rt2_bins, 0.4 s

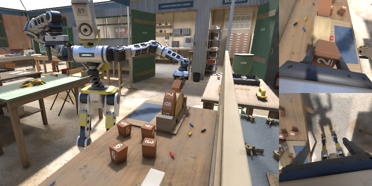R 427 9 409, 0 0 -100, 0 -100 0, 110. L 22 648 174, 65 -24 -72, -36 -93 0, 58. Base. Camera 1284 630 507, -93 -20 -30, -20 98 -1

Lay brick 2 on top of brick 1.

0 128 128 128 128 128 128 0 126 133 110 125 122 152 145 128 128 128
